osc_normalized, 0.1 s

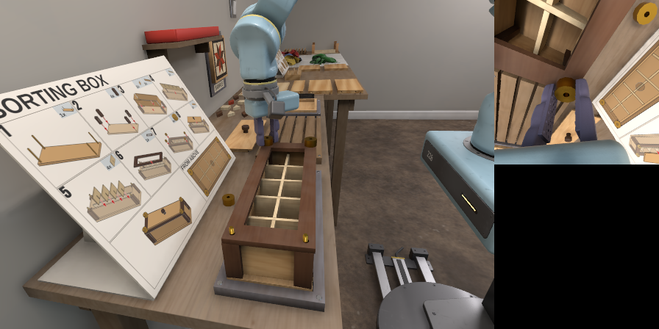R 543 58 85, 0 0 -100, 77 63 0, 22. Base. Camera 443 574 297, 23 -86 -46, -97 -22 -7

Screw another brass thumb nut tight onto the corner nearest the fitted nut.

[0.004, -0.015, -0.007, 0.000, 0.005, -0.316, 1.00, 0.000, 0.000, 0.000]
